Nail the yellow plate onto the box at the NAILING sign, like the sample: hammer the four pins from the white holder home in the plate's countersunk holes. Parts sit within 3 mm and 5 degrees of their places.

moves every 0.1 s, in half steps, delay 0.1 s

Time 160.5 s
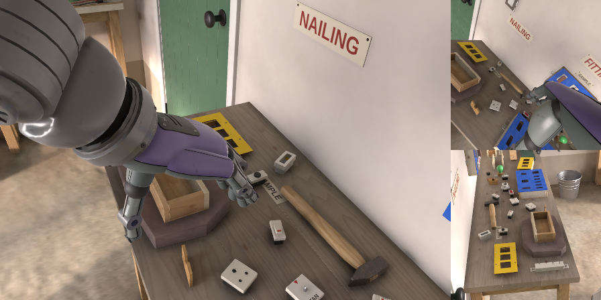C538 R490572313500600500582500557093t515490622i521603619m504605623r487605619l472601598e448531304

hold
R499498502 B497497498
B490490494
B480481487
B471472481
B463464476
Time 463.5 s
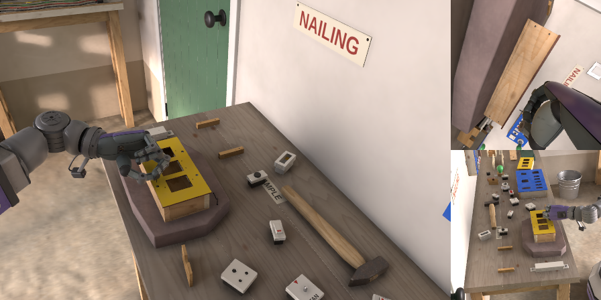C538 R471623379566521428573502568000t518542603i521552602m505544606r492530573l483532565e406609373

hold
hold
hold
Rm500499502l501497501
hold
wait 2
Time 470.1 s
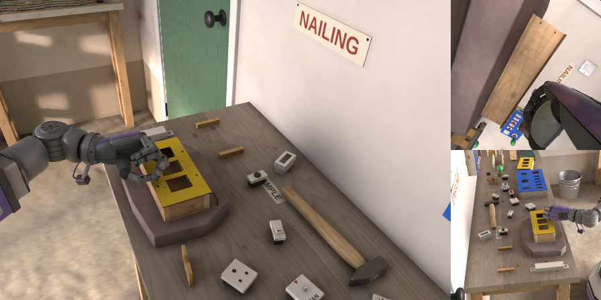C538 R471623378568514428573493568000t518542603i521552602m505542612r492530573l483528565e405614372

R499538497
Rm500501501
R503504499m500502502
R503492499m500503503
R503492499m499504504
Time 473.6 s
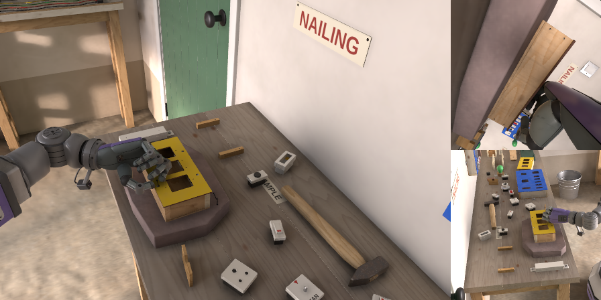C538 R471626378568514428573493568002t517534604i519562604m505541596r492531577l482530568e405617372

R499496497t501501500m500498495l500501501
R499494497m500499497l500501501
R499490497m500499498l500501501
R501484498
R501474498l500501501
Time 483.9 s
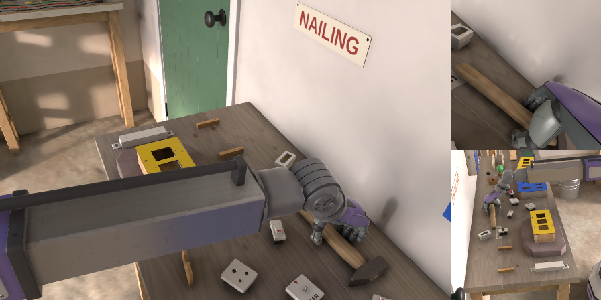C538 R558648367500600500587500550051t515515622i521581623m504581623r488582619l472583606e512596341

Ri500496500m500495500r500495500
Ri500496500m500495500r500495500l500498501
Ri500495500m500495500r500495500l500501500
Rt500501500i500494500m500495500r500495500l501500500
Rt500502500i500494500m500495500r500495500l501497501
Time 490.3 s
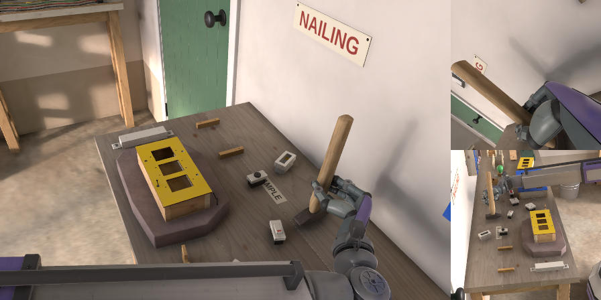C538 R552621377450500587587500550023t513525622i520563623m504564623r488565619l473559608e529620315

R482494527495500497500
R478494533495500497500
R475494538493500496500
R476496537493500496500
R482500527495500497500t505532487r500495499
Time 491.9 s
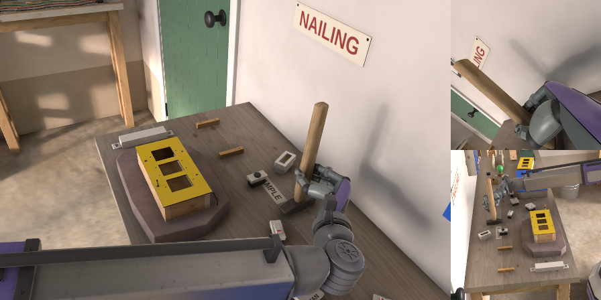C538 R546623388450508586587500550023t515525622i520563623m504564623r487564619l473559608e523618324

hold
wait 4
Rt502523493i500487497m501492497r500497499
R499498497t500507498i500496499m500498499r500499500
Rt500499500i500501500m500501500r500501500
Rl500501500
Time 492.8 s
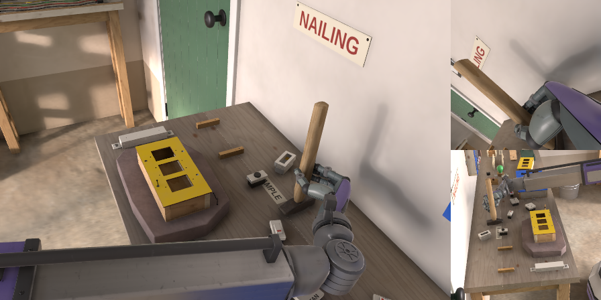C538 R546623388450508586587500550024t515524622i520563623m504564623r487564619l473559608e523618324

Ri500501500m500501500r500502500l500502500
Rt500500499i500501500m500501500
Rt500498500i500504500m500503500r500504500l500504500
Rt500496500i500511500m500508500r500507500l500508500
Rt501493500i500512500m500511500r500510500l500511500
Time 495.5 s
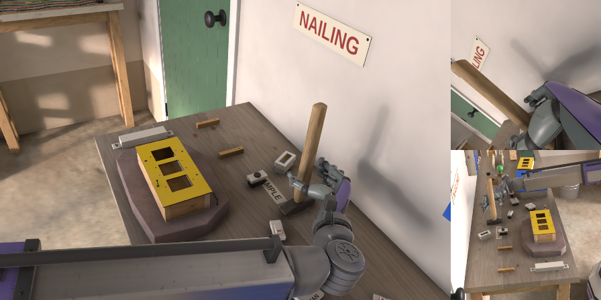C538 R546623388450508586587500550068t515506622i521589623m504589622r487589620l472590604e523618324

Rt554558479i505543478m500540490r498526493l495509496
Rt536575461i504539476m501546482r496540482l491520488
Rt498573455i503526477m501534481r496539477l491524482
Rt486548467m501518486l493520482
Rt484522485i501505494m500506494r499511490l496511488
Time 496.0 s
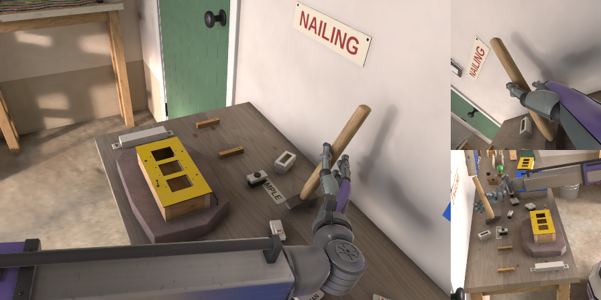C538 R546623388450508586587500550042t574580589i526635598m504639608r484629604l464609593e523618324

Rt494508494i501493507m500499501r500502497
Rt494503500i501475518m500484511r501492507l500498501
Rt498500502i499459520m500466515r502473516l502486511
Rt498498504i500456512m500457511r503457516l505471515
Rt496500503m500464503r503459508l505465511
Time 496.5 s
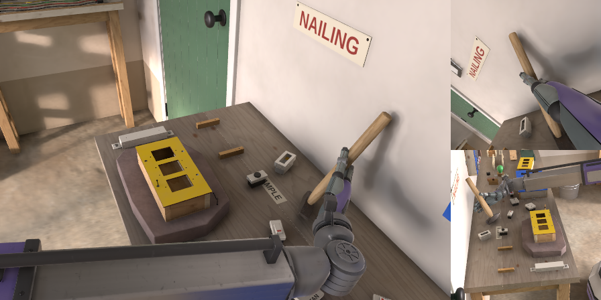C538 R546623388450508587587500550015t569596577i523623605m504629613r483630603l461615586e523618324

Rt497502500i501483501r502475502l504472504
Rt497502499i501488500l502484500
R498496499t496503499i501489500r500495499
Rt495504499i502489500l501496499
Rt493505498l500499499
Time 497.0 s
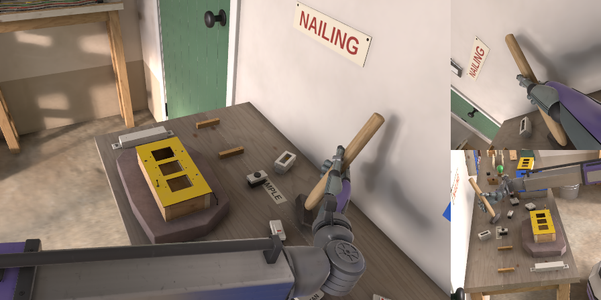C538 R546623388450508586587500550000t570591582i522590609m505593616r486590612l467578597e523618324

Rt492506496
Rt491507496
Rt489508495i501498501
Rt491507496
Rt491507496i502499501
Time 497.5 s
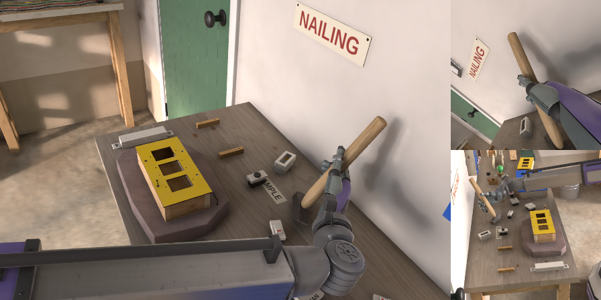C538 R546623388450508586587500550000t569592581i523586609m505593616r486587611l467577596e523618324

hold
Rt491507496i502499501
hold
Rt490507496
Ri502498500
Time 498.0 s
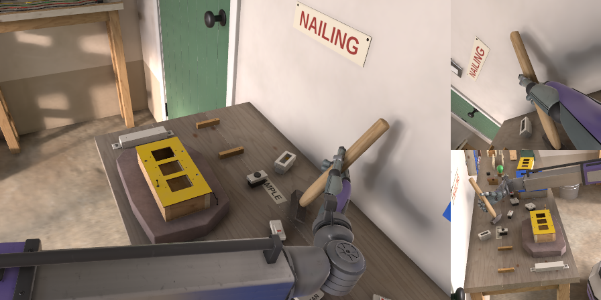C538 R546623388450508586587500550000t568593580i523588610m505593616r486587611l467577596e523618324

Ri502498500
Rt490507497
R492494502500504493500i502498500
R485490505498508484500t489507497
R476484508497512476500t488508497
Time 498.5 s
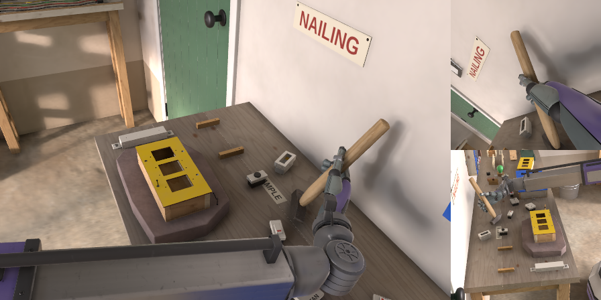C538 R546623388451508587587499549000t568593580i523589610m505593616r486587611l467577596e522618325

R470482509495516471500t487508497
R466486511494518465500t487508497
R467494514494518465500t486509496
R466502516494518465500t486508496
R468508515496518466500
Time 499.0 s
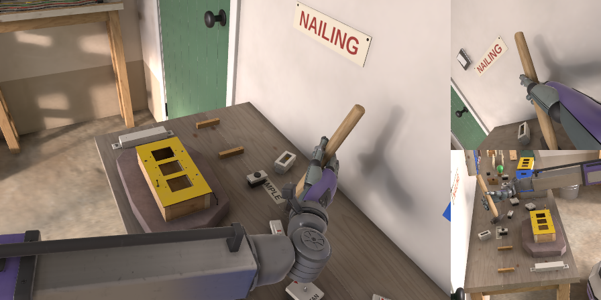C538 R540621391467522592590478538000t565595580i523589610m505593616r486587611l467577596e508615327

R472508513495516471500
R479508510497512476500t488507497
R486504503
R494498501499502494500
R498496499t490506498
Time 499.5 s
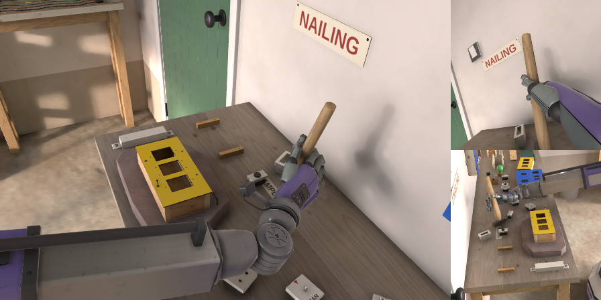C538 R534624394484531594587459528000t563597579i523588610m505593616r486587611l467577596e497618331

hold
hold
hold
Rt490506497
hold
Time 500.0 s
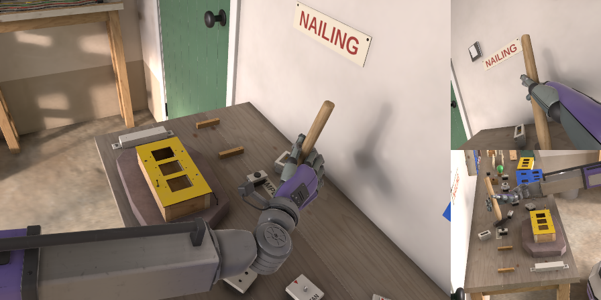C538 R534624394484531594587459528000t564596580i523588610m505593616r486587611l467577596e496618331

Rt490505497i502499500
hold
hold
R501494498501494496500t492505498
R504492501500488493500
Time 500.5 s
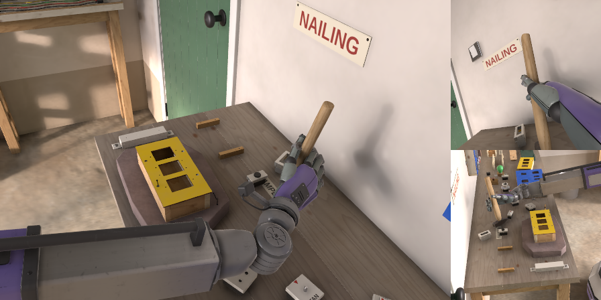C538 R534624394484531594587459528000t563596579i523588610m505593616r486587611l467577596e497618331

R512490500499480487500i502499500
R515490503499474483500t492504498
R518496502499470480500
R516502501499470480500t493504498
R514506500499474483500t494504498i502500501
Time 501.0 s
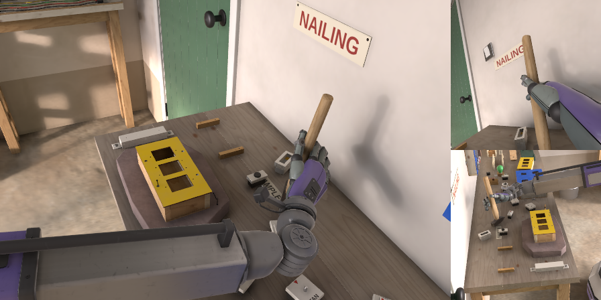C538 R537623395472534590575450543000t562596580i524588609m505593616r486587611l467577596e508618331

R510504499499482487500
R504502498499490494500t495504498
R499498497
Rt495504498i501499500
Rt495504498
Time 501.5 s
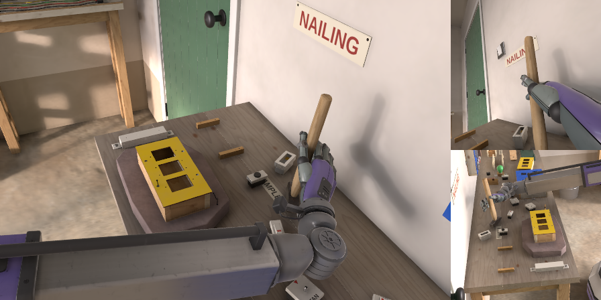C538 R539625395463538585564444553000t563596580i524589610m505593616r486587611l467577596e518620331

hold
Rt495503498i500500499
Rt495503498
hold
hold
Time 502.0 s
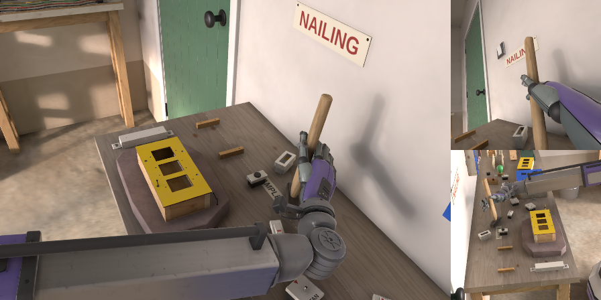C538 R539625395463537585564444553000t563597579i524589609m505593616r486587611l467577596e518620331

R498500499t497502499
R500504500t498502499
R500506500i500499501
R500508500
R498510499t497502499i500498501
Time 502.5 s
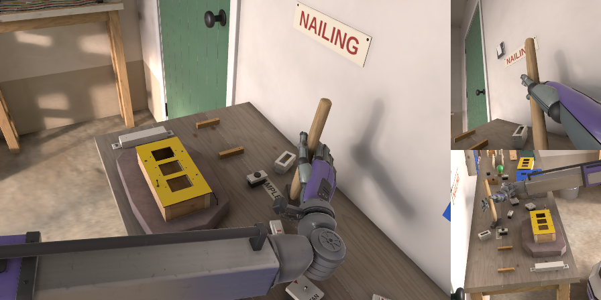C538 R539626395463538585564444553000t564597579i524589609m505593616r486587611l467577596e518620331

R498494499t497501500
hold
R498490499
hold
hold
hold
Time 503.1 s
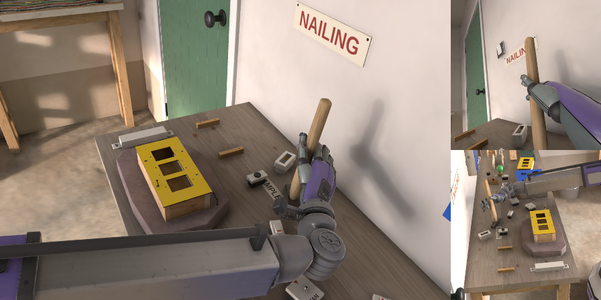C538 R539626395463538585564444553000t564596580i523588610m505593616r486587611l467577596e518620331

Rt498501500
hold
Ri500501500
Rt499501499
hold
Ri501500499
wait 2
R495498497
R492498497
R489498495
R486498496t499501500i500500501
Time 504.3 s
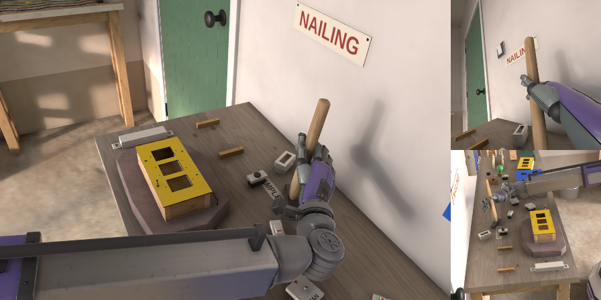C538 R538626395463538585564444553000t564596580i524589609m505593616r486587611l467577596e518620331

R486498496
R491498496i499500501
R495498497
Rt498502499
Ri500499500
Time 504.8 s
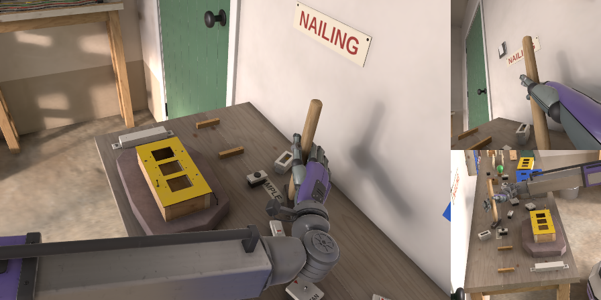C538 R536626394463538585564444553000t565595580i523590610m505593616r486587611l467577596e515620330

Ri500498500
hold
Rt509487506i500501500
Rt517480507i500501500
Rt519478506
Rt518478502
Rt517477500
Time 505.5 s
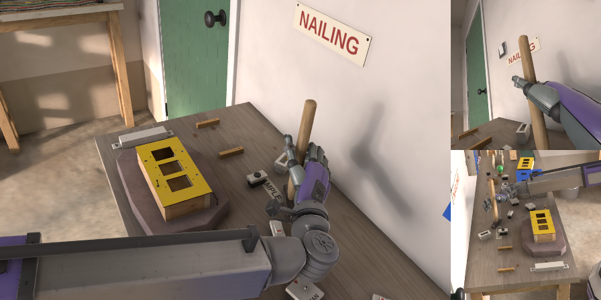C538 R536626394463538585564444553000t579579586i523590610m505593616r486587611l467577596e515620330

Rt515476498
Rt513476497
Rt511477496
Rt509476494
Rt508475493
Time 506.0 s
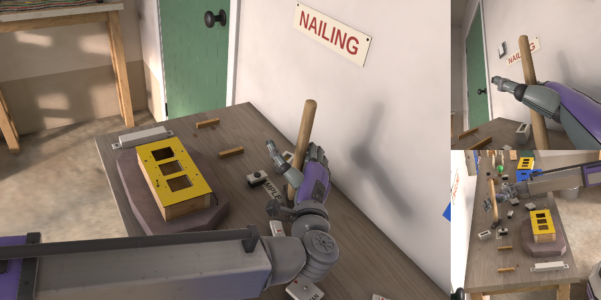C538 R536626394463538585564445553032t601545584i523590610m505593616r486587611l467577596e515620330

Rt506475492
Rt504474491
Rt502480492
Rt501489496
Rt498495501
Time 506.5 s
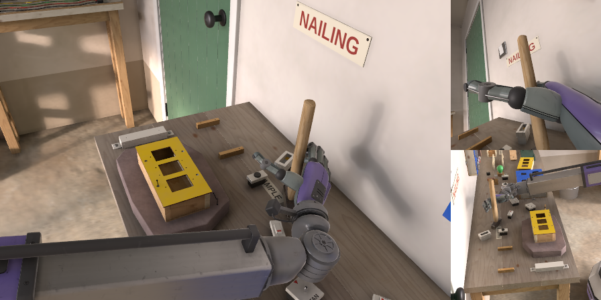C538 R536626394463538585564445553069t611508573i523590610m505593616r486587611l467577596e515620330

hold
Rt498498503
Rt498499503
Rt498499503
Rt498499503
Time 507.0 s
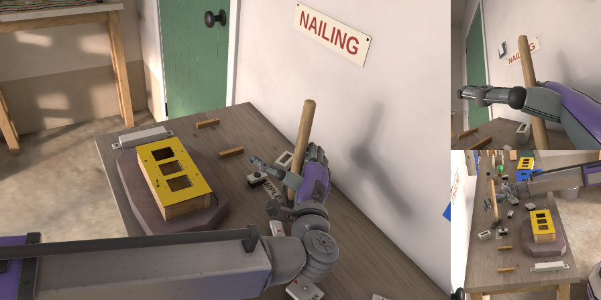C538 R536626394463538585564445553074t608502575i523590610m505593616r486587611l467577596e515620330

Rt498498503
hold
Rt498498503
hold
Rt498499503
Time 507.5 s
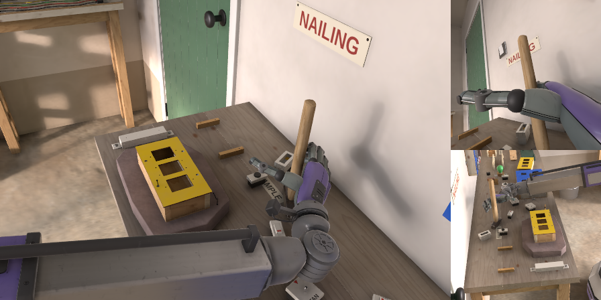C538 R536626394463538585564445553077t605500580i523590610m505593616r486587611l467577596e515620330

Rt498499503
Rt498499503
R498496499501500503500t497499503
R498494499502502508500t493497507
R498492499502504518500t489495510
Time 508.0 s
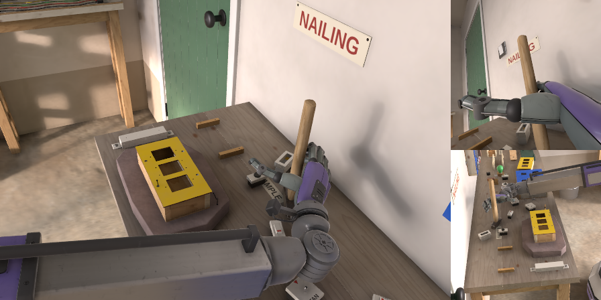C538 R536626395462537585565445553078t602498585i523590610m505593616r486587611l466577596e515620330

R500490500504504527500t487495512
R499490502504506534500t487495511
R498488503505506537500t486496511
R495488504505506537500t485496510
R496490507504506534500t485497509
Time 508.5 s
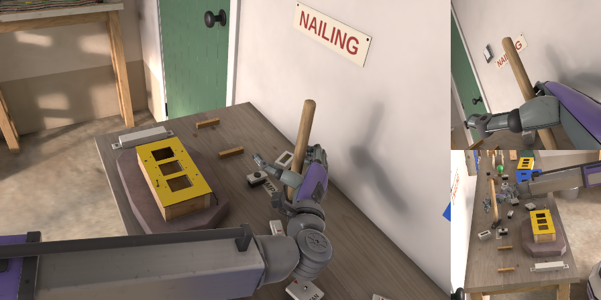C538 R536624395458524588579462548085t582491602i523590610m505593616r486587611l467577596e513620331

R495490508504506534500t485497508
R493490510504506534500t484498508
R492490512504506534500t484498507
R491490513504506534500t483499506
R491488513504506531500t483499505
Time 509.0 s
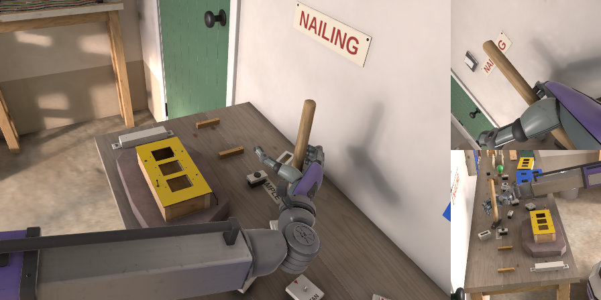C538 R535621398458508590589486543089t557487615i523590610m505593616r486587611l467577596e509620333

R493490510502504526500t483500504
R494492506502504516500t482500503
Rt482500502
R498498499502500501500t482501502
Rt484501501
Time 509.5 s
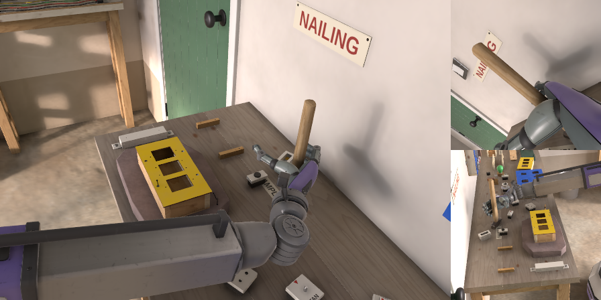C538 R534620400460500592592499540089t529487621i523590610m505593616r486587611l467577596e505618335

R499498497500500500500
hold
Rt498500500
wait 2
Ri500495503m499495503r500495503l494495502
Ri501495503r498495503
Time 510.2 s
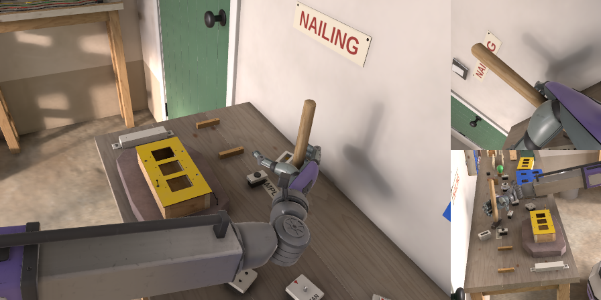C538 R534620400460500592592499540088t516488622i523590610m504593616r486587611l467577596e505619335

Ri502495503m499495503r498495503l498491499
Ri502488499m500487498r499488498l502492498
Ri501488498m501487498r501488498l502492498
Ri500488498m501487498r501488498l502492497
Ri499489497m501488496r502489497l502493497
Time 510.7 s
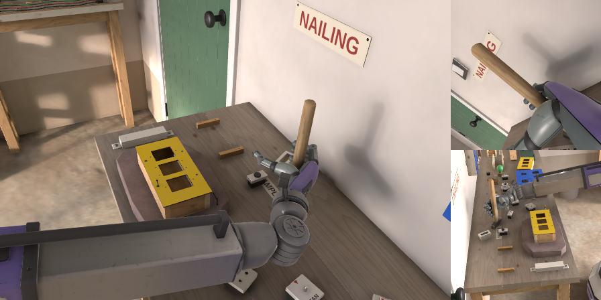C538 R534620400460500592592499540073t516488622i525575611m504577617r485572612l463565595e505619335

Ri498489496m500488496r501489496l502493497
Ri498489496m500488495r502489495l501493496
Ri499490495m500489495r501490495l501494496
Ri499490495m500489494r501490494l500495497
Ri499491494m500490493r501490494l500495497
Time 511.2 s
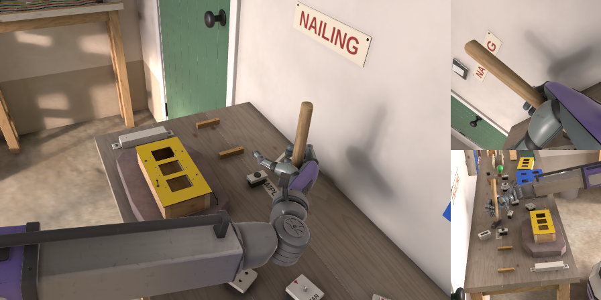C538 R534620400460500592592499540056t516488622i523559605m505559611r487556606l467556590e505619335

Ri499491494m500490493r502491493
Ri499492493m501491492r502492493l499496497
Ri498492493m501492492r501492492l499496497
Ri499493493m501492492r501493492l499496497
Ri499493492m500493491r501493492l499495497
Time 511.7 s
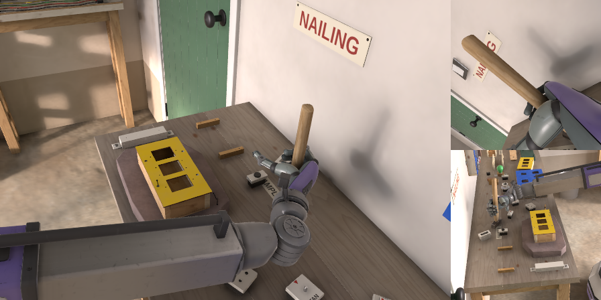C538 R534620400460500592592499540042t516488622i521545595m505545599r489542595l470554587e505619335

Ri499494492m500493491r501494491
Ri499494492m500494491r501494491l499495497
Ri499495491m500495491r501495491l499496497
Ri500496491m500495490r500496491l499496497
Ri500496491m500496491r500496491l499496497
